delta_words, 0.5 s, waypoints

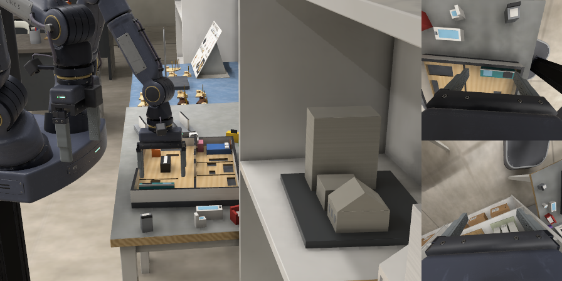R -252 371 1055, 0 100 0, 25 0 97, 110. L -142 608 1485, 0 100 -5, -100 0 -3, 100. Base. Camera 709, -1 33 94, 100 2 0

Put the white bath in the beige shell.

R right 1 tipaway 0 L right 125 down 37 near 72 tipnear 15 ccw 2 tipright 1 close 20 B500500500
